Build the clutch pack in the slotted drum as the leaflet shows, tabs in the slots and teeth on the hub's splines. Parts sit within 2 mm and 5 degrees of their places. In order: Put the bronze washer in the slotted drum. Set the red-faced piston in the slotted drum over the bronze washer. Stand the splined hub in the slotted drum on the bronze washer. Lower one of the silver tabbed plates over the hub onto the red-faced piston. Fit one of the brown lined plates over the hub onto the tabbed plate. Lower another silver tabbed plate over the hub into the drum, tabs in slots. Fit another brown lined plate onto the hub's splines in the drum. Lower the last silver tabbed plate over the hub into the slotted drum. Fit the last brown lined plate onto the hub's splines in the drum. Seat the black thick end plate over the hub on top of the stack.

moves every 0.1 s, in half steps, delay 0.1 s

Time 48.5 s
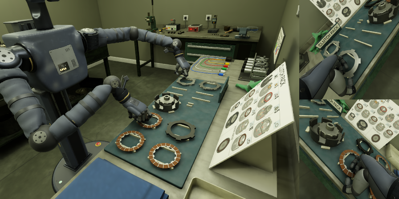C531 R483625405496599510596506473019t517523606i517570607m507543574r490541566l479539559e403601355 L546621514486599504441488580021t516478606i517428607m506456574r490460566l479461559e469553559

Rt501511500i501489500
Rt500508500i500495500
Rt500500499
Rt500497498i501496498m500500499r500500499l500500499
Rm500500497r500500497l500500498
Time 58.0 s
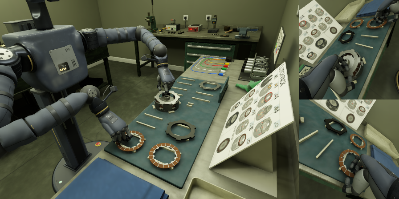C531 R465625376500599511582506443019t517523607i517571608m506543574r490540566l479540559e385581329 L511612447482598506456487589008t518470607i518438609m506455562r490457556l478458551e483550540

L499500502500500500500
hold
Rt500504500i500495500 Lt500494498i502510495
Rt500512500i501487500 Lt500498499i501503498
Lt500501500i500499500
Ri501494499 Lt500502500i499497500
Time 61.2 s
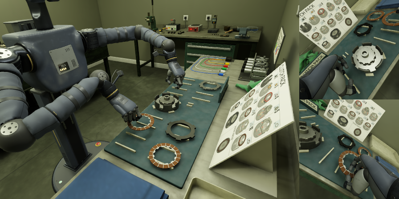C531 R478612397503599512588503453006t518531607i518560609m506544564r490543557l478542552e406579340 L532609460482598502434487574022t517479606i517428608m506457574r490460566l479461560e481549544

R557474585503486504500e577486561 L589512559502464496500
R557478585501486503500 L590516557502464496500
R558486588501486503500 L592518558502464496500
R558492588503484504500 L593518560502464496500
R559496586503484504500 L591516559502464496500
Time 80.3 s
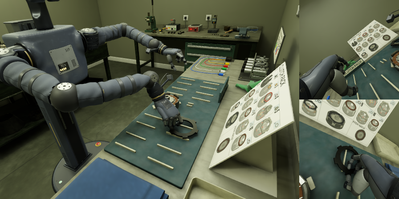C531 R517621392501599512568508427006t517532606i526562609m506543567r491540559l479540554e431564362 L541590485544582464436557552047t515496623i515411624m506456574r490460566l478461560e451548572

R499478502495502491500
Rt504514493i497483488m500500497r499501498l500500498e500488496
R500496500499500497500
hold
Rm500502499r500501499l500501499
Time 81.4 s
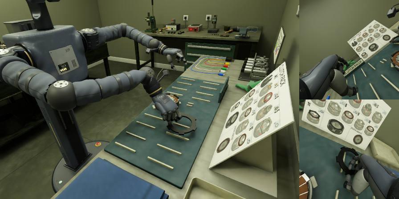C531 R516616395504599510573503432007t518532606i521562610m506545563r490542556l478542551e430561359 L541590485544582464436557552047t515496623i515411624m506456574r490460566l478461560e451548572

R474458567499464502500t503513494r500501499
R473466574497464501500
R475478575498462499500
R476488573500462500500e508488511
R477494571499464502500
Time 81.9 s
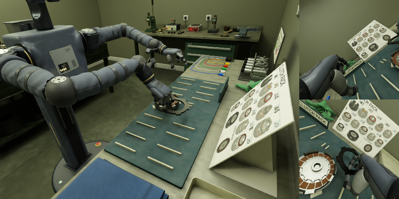C531 R509608414500600509592504460008t519532606i522562609m506545563r490543556l478542551e431557360 L541590485544582464436557552047t515496623i515411624m506456574r490460566l478461560e451548572

R478496574499464502500
R478498574499464502500
R480498564500468500500
R485506544500478500500
R491514522500488500500
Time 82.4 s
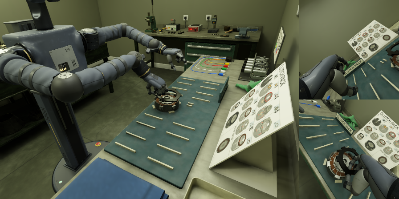C531 R504607433495600507599506491008t519532606i522562609m506545563r490543556l478542551e434558366 L541590485544582464436557552047t515496623i515411624m506456574r490460566l478461560e451548572

R497510507t503513494i500482487
R499502502
hold
hold
R501502498498496504500i503483489
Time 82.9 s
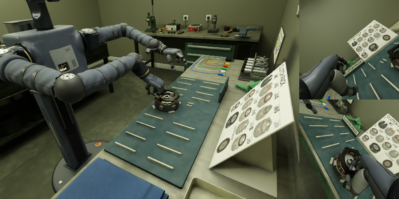C531 R503610435494600507600506494008t520531606i518562609m506545563r490543556l478542551e434559366 L541590485544582464436557552047t515496623i515411624m506456574r490460566l478461560e451548572

R503508499495490506500
R503510499494488508500
R503508499494490508500
R500504500495494506500
R500500500497498501500
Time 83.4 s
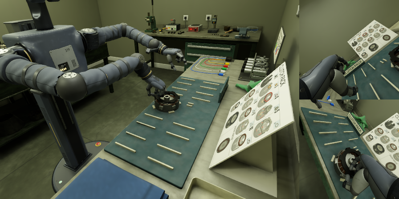C531 R504612434486599502599514501008t521531606i518562609m506545563r490543556l478542551e435559369 L541590485544582464436557552047t515496623i515411624m506456574r490460566l478461560e451548572

hold
hold
R498498499500500500500t500511496i502487492
Rt500504499i501495498
Rt500499500i500501500
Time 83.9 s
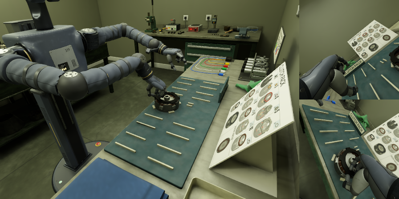C531 R503612434485599501599515502008t520531607i518562609m506545563r490543556l478542551e435559369 L541590485544582464436557552047t515496623i515411624m506456574r490460566l478461560e451548572

Rt501498500i500502499
Rt501496500i500503499
R500500500t500495500i500505500m500500501r500500501
Rt498492500i499509500m500499505r500499502l501498503
Rt497494500i499509500m500499506r500498506l500498505
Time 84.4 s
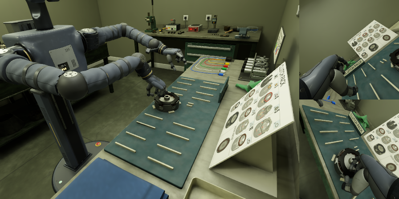C531 R503612434486599501599514502016t520525607i518566608m506545564r490542557l479541552e435559369 L540590485544582464436557552047t515496623i515411624m506456574r490460566l478461560e451548572

Rt497497500i499509499m500500506r500499504l500499504
Rt498499500i499507500m500500506r500499506l500499502
Rm500499505r500499505l500500502
Rt499500500i499503500m500499504
Ri499502500
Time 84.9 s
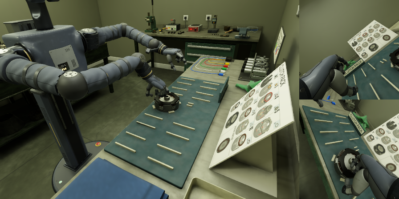C531 R503612434486599501599514502023t517521607i516574607m506544573r490540565l478539557e435558369 L540590485544582464436557552047t515496623i515411624m506456574r490460566l478461560e451548572

Rr500500501l500500502
Ri500500501
R501500498
R501486498i500500501l501500501
R500470500i500499501
R500460500i500498500e503474499
R497462501e503474499
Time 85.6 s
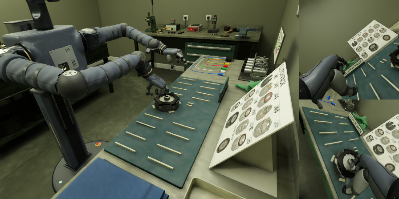C531 R504608434486599501599514502023t517521607i516574608m506544574r490540566l479539559e436555369 L541590485544582464436557552047t515496623i515411624m506456574r490460566l478461560e451548572

R498476499
hold
hold
hold
hold
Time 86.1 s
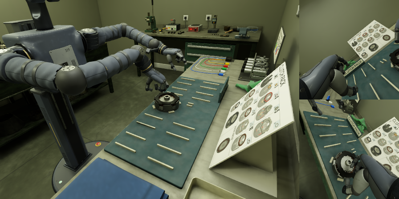C531 R503604434486599501599514502022t517521607i516573608m506544574r490540566l479539559e436554369 L540590485544582464436557552047t515496623i515411624m506456574r490460566l478461560e451548572

Rt500498503i499503505
Rt502490513i498513514
Rt501478517i498525516
Rt497471512i500528509
Rt498478504i501518502
hold
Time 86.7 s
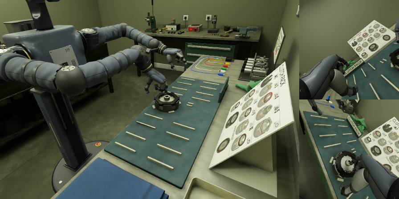C531 R503604434486599501599514502062t516496624i514602624m506544574r490540566l479539559e436554369 L540590485544582464436557552047t515496623i515411624m506456574r490460566l478461560e451548572

Rt500495499
hold
hold
R504500500t499506501i500498501
R507500499499500497500t500516502i500490502
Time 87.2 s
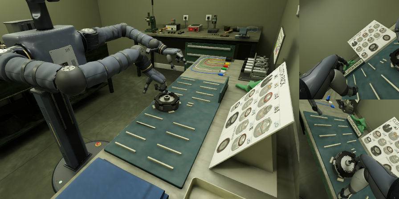C531 R504604434486599501599514502070t515489623i515605624m506544574r490540566l479539559e436554369 L540590485544582464436557552047t515496623i515411624m506456574r490460566l478461560e451548572

R511502501500500496500t500516501i500489501
R513502500500500496500t500512500i500487500
R513502500500500496500t500510500i500489500
R513502500498500495500i500488500
R513502500498500495500t500508500i500488500
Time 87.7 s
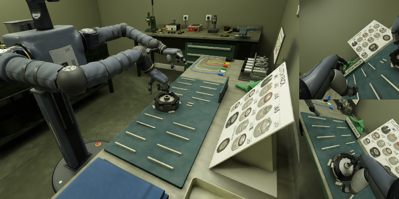C531 R507604434490599500599510502040t515509625i515586625m506544574r490540566l479539559e436554370 L540590485544582464436557552047t515496623i515411624m506456574r490460566l478461560e451548572

R513502500500500496500t500504500i500495500
R514502498500500496500t500503500i500496500
R514502498500500496500t500502500
R513502500500500496500t500503500
R513504500501500494500i500496500
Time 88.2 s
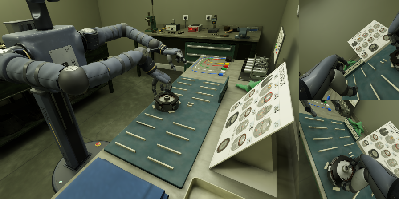C531 R511605434494600500600506502031t515515625i515578625m506544574r490540566l479539559e437555372 L540590485544582464436557552047t515496623i515411624m506456574r490460566l478461560e451548572

R513502500501500494500t501510499i501488499m500500498r500500498l500500498
R514502498500500496500t500501500i499500500m500500501r499500500l500500501
R513502500500500496500i500504500m500500501
R513502500498500495500r500500501
R511500501
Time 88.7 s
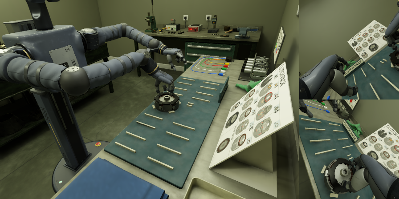C531 R516606434499600500600501502028t515517625i515577625m506544574r490540566l479539560e437556373 L540590485544582464436557552047t515496623i515411624m506456574r490460566l478461560e451548572

R509500500499500497500
hold
R503500499501500498500
R500500500
hold
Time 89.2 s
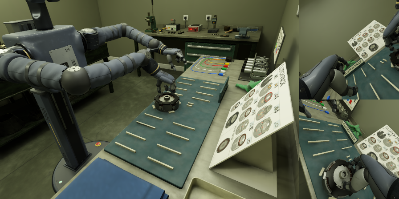C531 R517606434500600500600500502029t515517625i515578625m506544575r490540566l479539560e437556373 L540590485544582464436557552047t515496623i515411624m506456574r490460566l478461560e451548572

R498502499
R500514500500502500500
R500528500
R500530500500502500500
R500522500
R500510500e498500499
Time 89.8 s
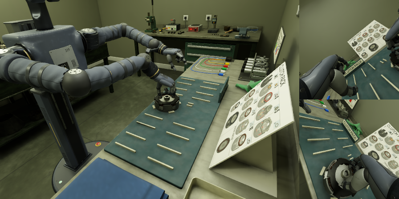C531 R517611434500600500600500500029t515517625i515578625m506544575r490540566l479539560e437559374 L541590485544582464436557552047t515496623i515411624m506456574r490460566l478461560e451548572

Re500498500
hold
hold
Rt500491500i500507500
Rt500489499i500508500
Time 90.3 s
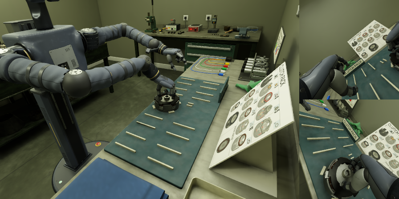C531 R517612434500600500600500500031t515516625i515579625m506544575r490540566l479539560e437559374 L540590485544582464436557552047t515496623i515411624m506456574r490460566l478461560e451548572

Rt500488499
Rt500491500
Rt499491500i499507500
Rt499490500i499509500
Rt499490500i499510500
Rt499489499i499511499
Rt499488499i499512499
Ri500513499
Rt500486499i500514499
Ri500516499
Rt499485500
Rt499484500i500518499
R500502500t499483499i500519498
Rt499482498
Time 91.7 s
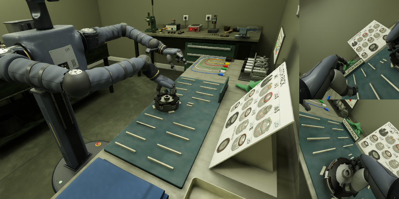C531 R517612434500600500600500500035t515512625i515580626m506544575r490540566l479539560e437559374 L540590485544582464436557552047t515496623i515411624m506456574r490460566l478461560e451548572

Rt499481498i500520498
Rt499480498i499521498
Ri499522498
Rt499479497i499523497
Rt499478497i499523496
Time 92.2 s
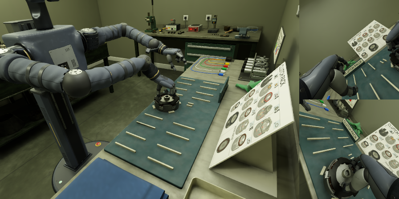C531 R517611434500600500600500500035t516513624i515582626m506544575r490540566l479539560e437559374 L540590485544582464436557552047t515496623i515411624m506456574r490460566l478461560e451548572

Ri499523496
Ri499524496
Rt499480497i499524496
Rt500482497i499525496
R501504498501496498500t500484498
R503504499501494498500t499490501i499506500m500500499l500500499
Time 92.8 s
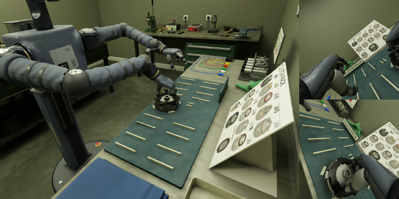C531 R517611434500600500600500501035t516513622i515583625m506544575r490540566l479539560e437559374 L540590485544582464436557552047t515496623i515411624m506456574r490460566l478461560e451548572

R504504502500492500500t499497502i500496500m500500497r500500498l500500498
R504504502500490500500t499502502i500489500r500500497l501500497
R502502501501492498500i500492500m500500497
R500500500501496498500t500497500i500506500m500500502r500500502l500500501
R498502499500498500500i500510500r500500502
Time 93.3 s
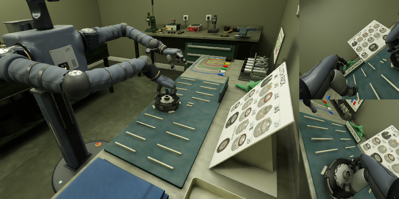C531 R517612435501600500600499508033t515512625i515576626m506544571r490540563l479539557e437559373 L540590485544582464436557552047t515496623i515411624m506456574r490460566l478461560e451548572

R500502500t500495500i500509500
Rt500498500r500500501l500500501
hold
Rt500505500i500496500
Rt500504500
hold
Rt500500499i500499500
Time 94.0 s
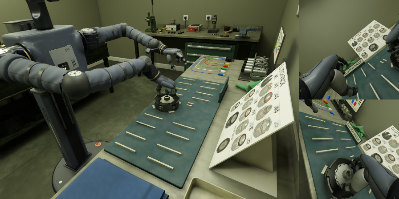C531 R517612435501600500600499509037t515511625i515581626m506544574r490540566l479539560e437559373 L540590485544582464436557552047t515496623i515411624m506456574r490460566l478461560e451548572

Rt500507499i500494499m500500499r500500499l500500499
Rm500500498r500501498l500500498
Rm500500497
Ri501493500r500501498l501500498
Rt501509500i501492500m500500498r500500498
Rt501510499i501491499m500500498r500500498l500501498
Rr500500498
R496490498t500502500i500498500l500500499
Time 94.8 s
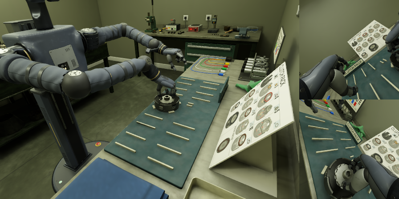C531 R517612435501600500600499509025t516519624i516573625m506544570r490541562l479540556e437559373 L540590485544582464436557552047t515496623i515411624m506456574r490460566l478461560e451548572

R496468494t499494501i499507501m500500502r500500501l500500501
R488454483500504496500t499486501i499515501m500500504r500499503l501499503e496470476
R476454471499510488500t499485500i499515500m500500505l500499504
R462460455496516480500i500510500m500500503
R450466438496520476500t500495500r499500502
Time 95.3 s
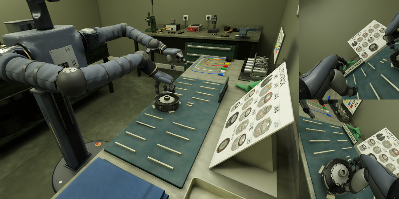C531 R514603430507600499600493504043t515507624i515587625m506544574r491540564l479539559e434554364 L541590485544582464436557552047t515496623i515411624m506456574r490460566l478461560e451548572

R444470431495520473500
R443470428495522473500
R443470430495522473500e455494436
R443470430495522473500e454496443
R443470428495522473500e453500446
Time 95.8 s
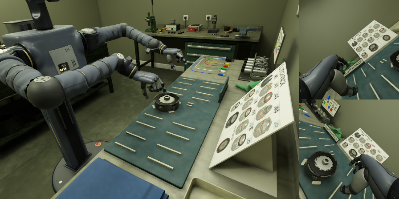C531 R500594411531595491593468485048t515504624i515589626m506544574r490540566l478539560e422553346 L540590485544582464436557552047t515496623i515411624m506456574r490460566l478461560e451548572

R443472428495524473500e455502454
R447474435495524473500e459504460
R454478443495522473500e466508470
R464494454496516480500e471510477
R475516468498508490500
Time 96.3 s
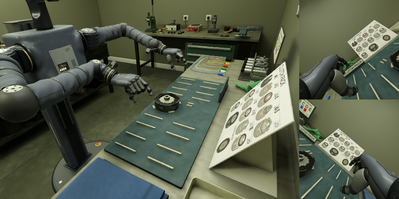C531 R486587394551583480577445469048t515504624i515589626m506544574r490540566l478539560e411555336 L540590485544582464436557552047t515496623i515411624m506456574r490460566l478461560e451548572

R488522483
R496512494
hold
hold
hold
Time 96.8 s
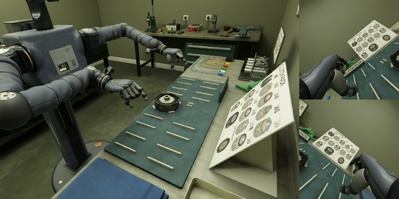C531 R484590390553582478575443468048t515504624i515589626m506544574r490540566l478539560e409557334 L540590485544582464436557552047t515496623i515411624m506456574r490460566l478461560e451548572

hold
hold
hold
hold
hold
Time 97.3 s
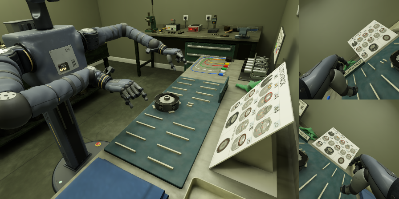C531 R484590391553582478576443468048t515504624i515589626m506544574r490540566l478539560e409557334 L540590485544582464436557552047t515496623i515411624m506456574r490460566l478461560e451548572

hold
hold
hold
hold
hold
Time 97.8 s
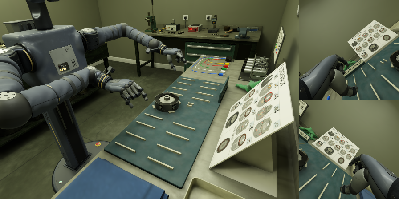C531 R484590391553582478576443468048t515504624i515589626m506544574r490540566l478539560e409557334 L540590485544582464436557552047t515496623i515411624m506456574r490460566l478461560e451548572

done
